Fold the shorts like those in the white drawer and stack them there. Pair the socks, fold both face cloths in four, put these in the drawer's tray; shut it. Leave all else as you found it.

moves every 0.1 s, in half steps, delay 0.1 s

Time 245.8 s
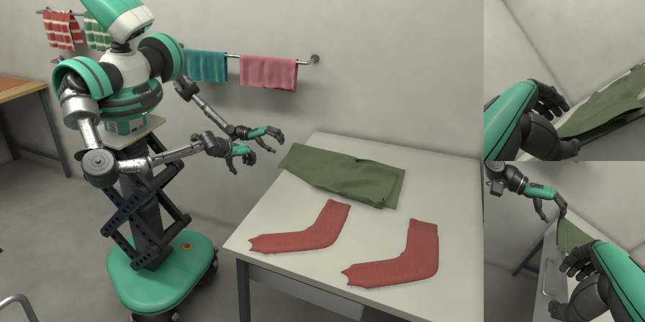C529 R495663539517597519563474573045t515517624i521577625m504577625r487577622l472579609e397627478 L534680605576556467449583522043t515482625i521424625m504424625r488424622l472422609e431638681

L500508500497508492500
hold
hold
hold
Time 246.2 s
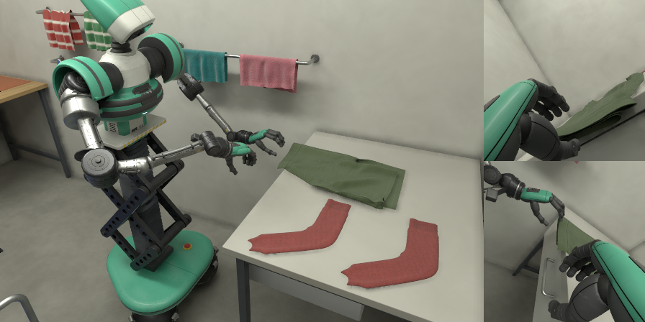C529 R495663539517597519563474573045t515517624i521577625m504577625r487577622l472579609e397627478 L535682605577550461455586523043t515482625i521424625m504424625r488424622l472422609e436637680

hold
L504506497
L505514493
L508520490
L510522490
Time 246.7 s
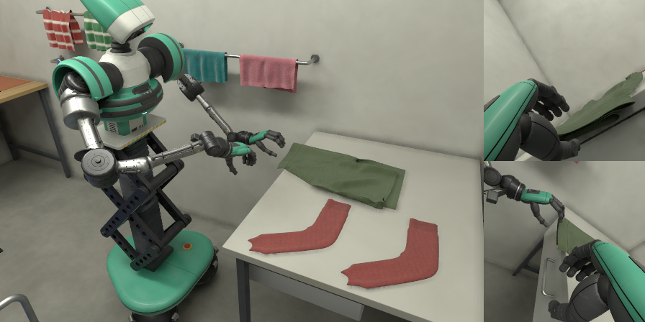C529 R495663539517597519563474573045t515517624i521577625m504577625r487577622l472579609e397627478 L535683604577550461455586523043t515482625i521424625m504424625r488424622l472422609e436638679

L514516487
L516510489
L518508487
L522504488
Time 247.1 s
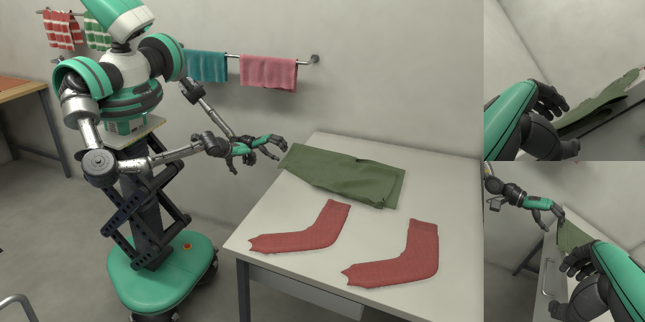C529 R495663539517597519563474573045t515517624i521577625m504577625r487577622l472579609e397627478 L538687602577550461455586523043t515482625i521424625m504424625r488424622l472422609e439640675

L520502488
L515502491
L507500495
hold
